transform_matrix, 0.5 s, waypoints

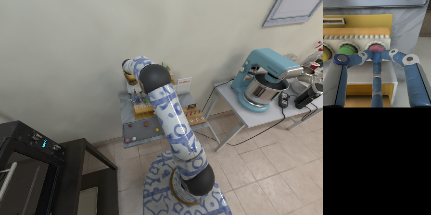R 591 153 118, -1 -1 -100, 50 86 -1, 20, tips 0 -19 146, 15 9 145, -14 8 145. Base. Head -14 51. Camera 14 132 723, 61 -16 -78, -25 -97 0
matrix: -0.864 0.504 -0.006 0.591 0.504 0.864 -0.006 0.153 0.002 -0.008 -1.000 0.118; gripper: 0.020; thumb: 0.000 -0.019 0.146; index: 0.015 0.009 0.145; middle: -0.014 0.008 0.145
base: 0.000 0.000 0.000
head: -0.251 0.892

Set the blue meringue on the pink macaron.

matrix: -0.864 0.504 -0.006 0.591 0.504 0.864 -0.006 0.153 0.002 -0.008 -1.000 0.117; gripper: 0.023; thumb: 0.000 -0.021 0.146; index: 0.016 0.010 0.145; middle: -0.015 0.009 0.145
head: -0.248 0.891
